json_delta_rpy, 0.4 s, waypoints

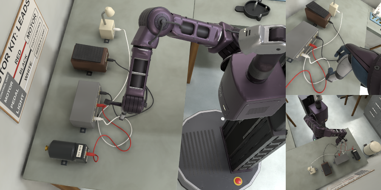R 486 -26 959, 35 23 -91, -31 -89 -34, 25, tips 13 14 91, 14 65 91, 6 37 62, -8 34 56, -18 33 50. Base. Camera 437 424 2079, -3 -41 -91, -99 12 -3

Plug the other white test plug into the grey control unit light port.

{"done": true}
